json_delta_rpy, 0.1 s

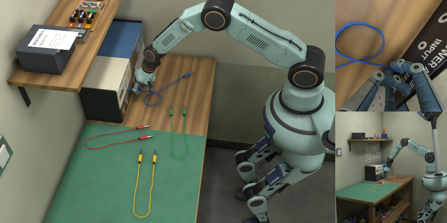R 587 -262 35, 34 -9 -94, 90 -24 35, 16, tips 0 29 102, 10 0 141, -10 0 141. Base. Camera 537 906 1211, -4 -66 -75, -100 9 -2

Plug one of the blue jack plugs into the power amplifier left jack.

{"arm": {"grip": 0.21, "index": {"index_x": 2.6, "index_y": 1.0, "index_z": -0.6}, "middle": {"middle_x": -2.4, "middle_y": 1.1, "middle_z": -0.8}}}
